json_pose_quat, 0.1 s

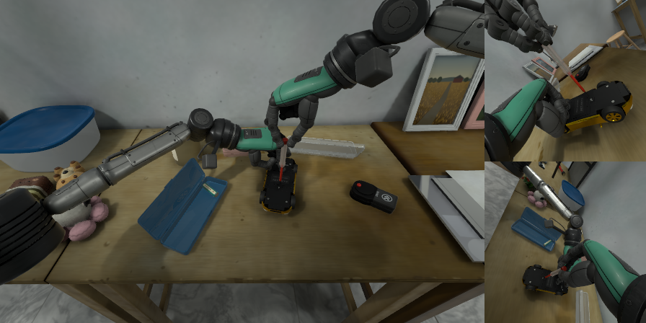R 551 -45 182, 1 2 -100, 35 94 3, 3, tips 15 39 124, 24 56 125, 6 57 125, -10 43 56, -22 42 51. L 614 -48 51, 7 -47 -88, -8 88 -47, 0, tips 21 -44 80, 17 -50 125, 6 -44 74, -10 -40 66, -22 -38 60. Base. Head 5 25. Camera 221 7 419, 74 7 -66, 8 -100 -2
{"right": {"position": [0.551, -0.045, 0.182], "rotation": [0.005, 0.178, 0.984, 0.012], "gripper": 0.003, "thumb": [0.015, 0.039, 0.124], "index": [0.024, 0.056, 0.125], "middle": [0.006, 0.057, 0.125], "ring": [-0.010, 0.043, 0.056], "little": [-0.022, 0.042, 0.051]}, "left": {"position": [0.614, -0.048, 0.051], "rotation": [0.023, -0.050, 0.968, -0.243], "gripper": 0.000, "thumb": [0.021, -0.044, 0.080], "index": [0.017, -0.050, 0.125], "middle": [0.006, -0.044, 0.074], "ring": [-0.010, -0.040, 0.066], "little": [-0.022, -0.038, 0.060]}, "base": [0.000, 0.000, 0.000], "head": [0.081, 0.429]}

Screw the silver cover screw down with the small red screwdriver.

{"right": {"position": [0.554, -0.046, 0.180], "rotation": [0.002, -0.043, 0.999, 0.013], "gripper": 0.000, "thumb": [0.016, 0.049, 0.121], "index": [0.022, 0.049, 0.122], "middle": [0.006, 0.052, 0.123], "ring": [-0.011, 0.042, 0.056], "little": [-0.021, 0.041, 0.052]}, "left": {"position": [0.614, -0.048, 0.050], "rotation": [0.023, -0.050, 0.969, -0.242], "index": [0.016, -0.054, 0.125], "ring": [-0.010, -0.040, 0.067]}, "head": [0.078, 0.429]}
